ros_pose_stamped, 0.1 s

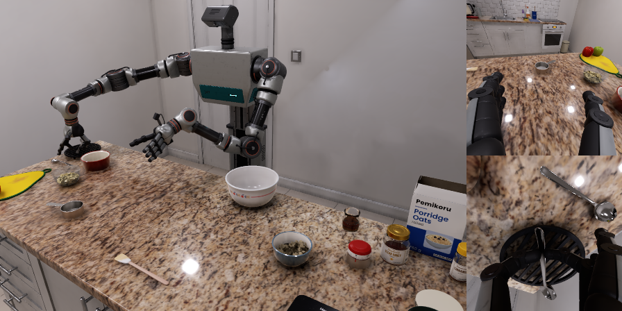R 622 -543 37, -8 -12 -99, 65 -76 4, 4, tips 0 -14 129, 23 85 142, 0 7 130, -23 86 142. L 687 -9 171, 88 -32 -35, -34 -94 0, 126, tips 0 75 145, 23 -74 147, 0 -74 147, -23 -74 147. Base. Camera 1568 999 692, -77 -50 -40, -53 84 -3
right_pose: {position: {x: 0.6219, y: -0.5433, z: 0.0369}, orientation: {x: 0.936, y: 0.345, z: -0.057, w: 0.042}}
right_gripper: {position: 0.0035}
right_thumb: {thumb_x: 0.0000, thumb_y: -0.0140, thumb_z: 0.1290}
right_index: {index_x: 0.0230, index_y: 0.0854, index_z: 0.1415}
right_middle: {middle_x: 0.0000, middle_y: 0.0073, middle_z: 0.1303}
right_ring: {ring_x: -0.0230, ring_y: 0.0856, ring_z: 0.1416}
left_pose: {position: {x: 0.6871, y: -0.0093, z: 0.1713}, orientation: {x: 0.808, y: -0.142, z: 0.563, w: 0.098}}
left_gripper: {position: 0.1261}
left_thumb: {thumb_x: 0.0000, thumb_y: 0.0753, thumb_z: 0.1448}
left_index: {index_x: 0.0230, index_y: -0.0743, index_z: 0.1469}
left_middle: {middle_x: 0.0000, middle_y: -0.0740, middle_z: 0.1466}
left_ring: {ring_x: -0.0230, ring_y: -0.0743, ring_z: 0.1466}
base: {forward: 0.0000, left: 0.0000, turn_left: 0.000}

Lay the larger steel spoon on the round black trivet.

right_pose: {position: {x: 0.6219, y: -0.5431, z: 0.0261}, orientation: {x: 0.936, y: 0.345, z: -0.056, w: 0.043}}
right_gripper: {position: 0.0000}
right_thumb: {thumb_x: 0.0000, thumb_y: -0.0101, thumb_z: 0.1266}
right_index: {index_x: 0.0230, index_y: 0.0860, index_z: 0.1409}
right_middle: {middle_x: 0.0000, middle_y: 0.0026, middle_z: 0.1278}
right_ring: {ring_x: -0.0230, ring_y: 0.0858, ring_z: 0.1414}
left_pose: {position: {x: 0.6868, y: -0.0093, z: 0.1715}, orientation: {x: 0.808, y: -0.142, z: 0.563, w: 0.098}}
left_thumb: {thumb_x: 0.0000, thumb_y: 0.0762, thumb_z: 0.1448}
left_index: {index_x: 0.0230, index_y: -0.0742, index_z: 0.1469}
left_middle: {middle_x: 0.0000, middle_y: -0.0742, middle_z: 0.1465}
left_ring: {ring_x: -0.0230, ring_y: -0.0744, ring_z: 0.1464}
